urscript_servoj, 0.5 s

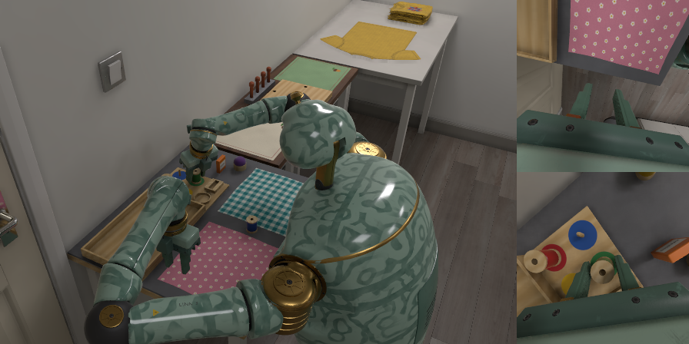R joints 113 39 -99 91 -133 95 49, 658 -233 31, 29 -12 -95, -39 -92 0, 39. L joints 116 48 -78 127 150 -127 36, 433 182 131, -1 1 -100, -100 1 1, 36. Torso joints 149. Base. Camera -88 808 1004, 36 -71 -60, -89 -45 1
servoj([1.9759, 0.6741, -1.7311, 1.5827, -2.3223, 1.6525, 0.8561]) # right
rq_move(164) # right
servoj([2.0174, 0.8335, -1.3541, 2.2184, 2.6142, -2.2141, 0.6287]) # left
rq_move(173) # left
set_torso([0.149])
set_base([0.000, 0.000, 0.0000])

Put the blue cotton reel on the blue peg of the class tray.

servoj([2.0554, 0.6864, -1.7212, 1.6300, -2.2956, 1.7354, 0.8409]) # right
set_base([0.000, 0.000, 0.0001])
